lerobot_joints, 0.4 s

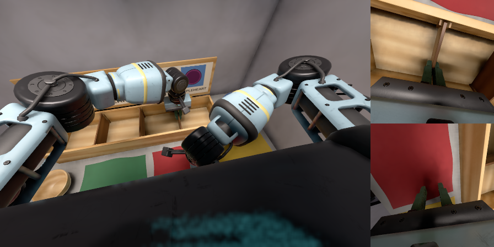R joints 104 23 -105 138 -116 88 28, 289 -74 96, 21 0 -98, 98 0 21, 30. L joints 107 -5 -110 62 99 -73 66, 520 -56 68, -1 0 -100, -1 100 0, 5. Torso joints 465. Base. Head -12 55. Camera 146 -14 552, 56 -11 -82, -20 -98 0
{"right_j1.pos": 104.0, "right_j2.pos": 23.2, "right_j3.pos": -105.1, "right_j4.pos": 138.4, "right_j5.pos": -116.3, "right_j6.pos": 87.9, "right_j7.pos": 27.8, "right_grip.pos": 27, "left_j1.pos": 107.5, "left_j2.pos": -4.5, "left_j3.pos": -109.6, "left_j4.pos": 61.7, "left_j5.pos": 98.5, "left_j6.pos": -72.6, "left_j7.pos": 65.5, "left_grip.pos": 5, "t1.pos": 465.4, "forward.pos": 0.0, "left.pos": 0.0, "turn_left.pos": 0.0, "pan.pos": -11.5, "tilt.pos": 55.4}

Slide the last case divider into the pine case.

{"right_j1.pos": 103.9, "right_j2.pos": 23.1, "right_j3.pos": -105.2, "right_j4.pos": 138.3, "right_j5.pos": -116.5, "right_j6.pos": 87.9, "right_j7.pos": 27.9, "right_grip.pos": 27, "left_j1.pos": 107.3, "left_j2.pos": -4.6, "left_j3.pos": -109.6, "left_j4.pos": 61.6, "left_j5.pos": 98.4, "left_j6.pos": -72.5, "left_j7.pos": 65.6, "left_grip.pos": 18, "t1.pos": 465.3, "forward.pos": 0.0, "left.pos": 0.2, "turn_left.pos": 0.0, "pan.pos": -11.5, "tilt.pos": 55.4}
